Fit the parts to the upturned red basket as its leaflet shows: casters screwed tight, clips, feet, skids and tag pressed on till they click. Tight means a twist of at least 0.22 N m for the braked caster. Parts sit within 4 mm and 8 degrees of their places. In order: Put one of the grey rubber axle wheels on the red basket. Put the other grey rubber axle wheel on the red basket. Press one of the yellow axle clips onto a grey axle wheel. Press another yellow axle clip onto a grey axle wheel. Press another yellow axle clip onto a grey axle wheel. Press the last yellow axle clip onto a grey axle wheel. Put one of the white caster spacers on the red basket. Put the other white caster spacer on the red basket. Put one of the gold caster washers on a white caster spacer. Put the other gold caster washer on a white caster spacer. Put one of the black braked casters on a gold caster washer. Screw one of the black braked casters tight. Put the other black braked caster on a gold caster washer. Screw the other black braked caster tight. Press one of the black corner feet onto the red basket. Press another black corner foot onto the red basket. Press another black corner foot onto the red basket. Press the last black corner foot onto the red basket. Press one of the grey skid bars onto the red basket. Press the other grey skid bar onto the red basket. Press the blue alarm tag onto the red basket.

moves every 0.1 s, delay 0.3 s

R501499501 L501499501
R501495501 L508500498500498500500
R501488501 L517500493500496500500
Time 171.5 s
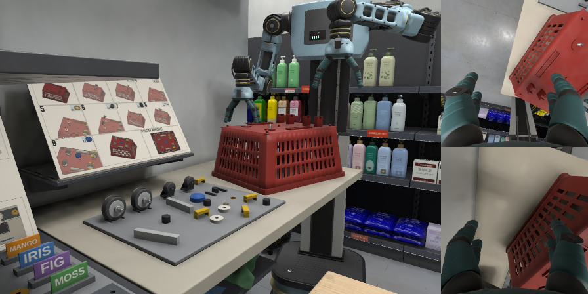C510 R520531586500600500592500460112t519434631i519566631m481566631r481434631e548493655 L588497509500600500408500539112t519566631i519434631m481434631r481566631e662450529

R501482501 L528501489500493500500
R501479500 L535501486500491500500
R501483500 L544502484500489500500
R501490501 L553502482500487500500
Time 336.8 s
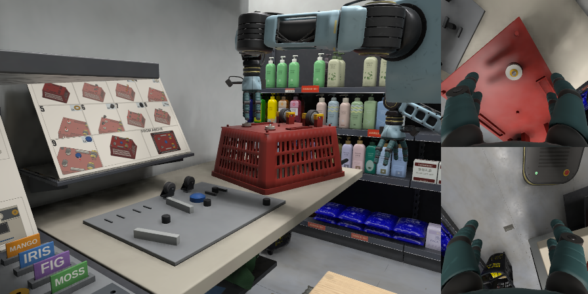C510 R660567553500600500414500449112t519434631i519566631m481566631r481434631e698537492 L524523538500600500503500600112t519566631i519434631m481434631r481566631e519467461

L475491463505488500500t500489500i500510500m500511500r500489500
L467496454507483501500t500489500i500510500m500511500r500488500
L461504449508479501500t500488500i500511500m500511500r500488500
L459514448508476502500t500489500i500510500m500511500r500488500
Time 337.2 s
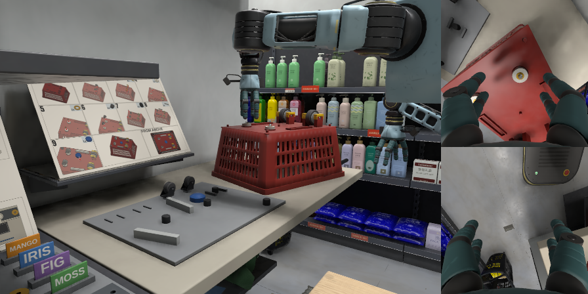C510 R660567553500600500414500449112t519434631i519566631m481566631r481434631e698537492 L521521533500600502498498600090t519552631i519447632m481447631r481552631e516467455

L459524451509474503500t500489500i500510500m500511500r500488500
L460534456509473504500t500489500i500511500m500511500r500488500
L460540460509473504500t500495500i500511500m500510500r500495500
L460544462508473505500t500495500i500506500m500505500r500495500
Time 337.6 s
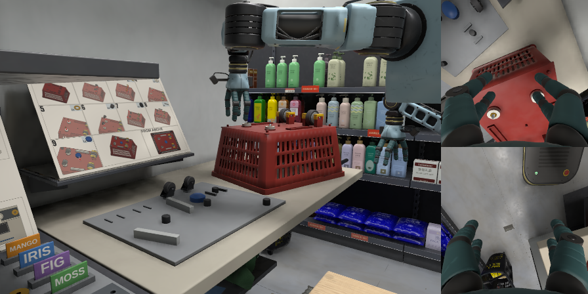C510 R660567553500600500414500449112t519434631i519566631m481566631r481434631e698537492 L508522517497599511475488596063t519538631i519458632m481460631r481539631e510468434

L460546463508474506500i500506500m500505500r500497500
L461547464507476507500t500496499i500504499m500504499r500495499
L465545467506480506500t500492498i500511497m500511497r500488497
L470540471504485505500t500500499i500502500m500501500r500499500
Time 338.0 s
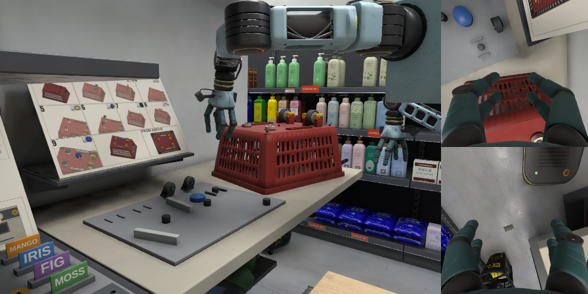C510 R660567553500600500414500449112t519434631i519566631m481566631r481434631e698537492 L493535503487597520446476581043t519529631i519469632m481471632r481529631e511472417

L477532478503490504500t500502500
L485523486t500504501i500497501m500496501
L492514492
L497507496500499501500
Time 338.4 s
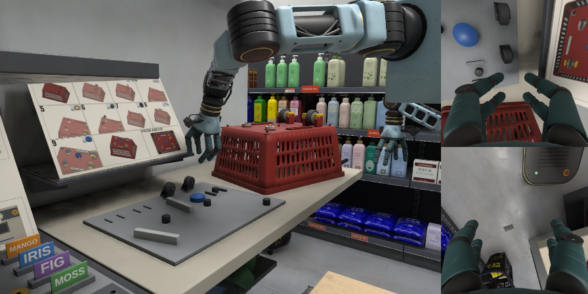C510 R660567553500600500414500449112t519434631i519566631m481566631r481434631e698537492 L480551492476594522429467563030t519523630i519477630m481478630r481522630e512475409

L500502499r500501500
hold
hold
hold
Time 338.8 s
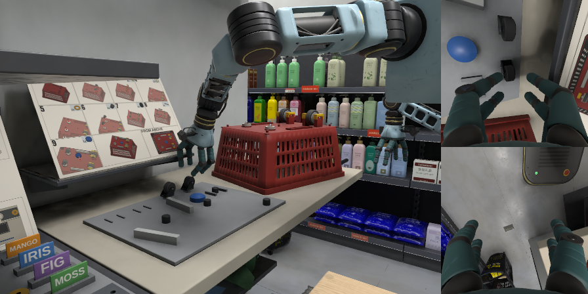C510 R660567553500600500414500449112t519434631i519566631m481566631r481434631e698537492 L475558488473594522427465559037t519527631i519474631m481474631r481526631e513476408

hold
L502499500e499498502
L502499501e499498503
L502498501e499497502
hold
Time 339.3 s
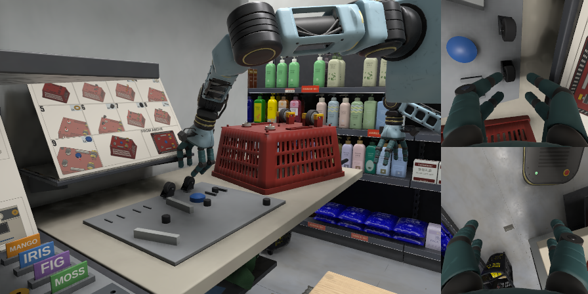C510 R660567553500600500414500449112t519434631i519566631m481566631r481434631e698537492 L475558488472593522427464559037t519527631i519474631m481474631r481526631e513477409

hold
hold
hold
L501505500
